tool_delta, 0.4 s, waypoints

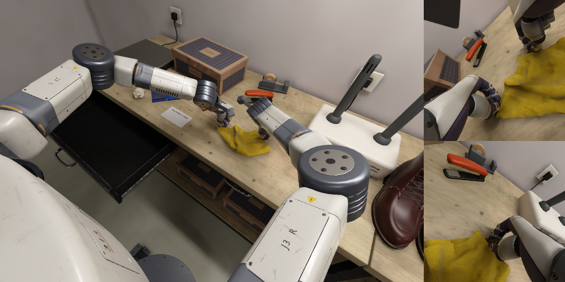R 230 595 520, -3 100 -2, 78 4 63, 0, tips 16 44 122, 23 56 124, 6 55 124, -10 41 57, -22 41 51. L 65 595 585, -3 100 -3, -69 -5 -72, 0, tips 16 -42 123, 23 -54 124, 6 -55 124, -10 -42 57, -22 -41 51. Base. Camera 1510, 2 77 64, 100 -3 0

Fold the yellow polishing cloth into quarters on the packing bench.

R491506476496500498502t499496502i500501500m500501501r500500503l501499503 L496500473506500499506t499507501i500496501m500496502r500501509l501502508 B500500500
